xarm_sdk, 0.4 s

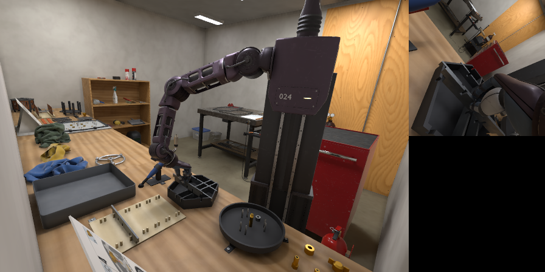R 109 -396 78, -1 23 -97, -93 36 10, 0, tips 12 34 104, 19 45 105, 4 46 105, -9 34 48, -17 32 45. Base. Camera 796 7 521, -87 -40 -27, -43 90 6
arm.set_servo_cartesian([109.2, -396.2, 77.5, 174.1, 12.3, -112.4])
arm.set_gripper_position(0)
arm.move_thumb(11.8, 34.4, 104.3)
arm.move_index(19.4, 45.4, 105.0)
arm.move_middle(4.2, 45.9, 104.9)
arm.move_ring(-8.5, 34.0, 48.1)
arm.move_little(-17.2, 32.0, 45.4)
base.move(0.0, 0.0, 0.0)

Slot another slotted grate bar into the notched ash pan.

arm.set_servo_cartesian([107.9, -393.7, 71.6, 174.8, 12.2, -112.2])
arm.move_thumb(17.5, 69.0, 83.3)
arm.move_index(15.5, 28.6, 96.0)
arm.move_middle(4.3, 29.3, 94.6)
arm.move_ring(-8.8, 34.2, 47.5)
arm.move_little(-16.5, 32.1, 45.7)
base.move(0.1, 0.1, 0.0)
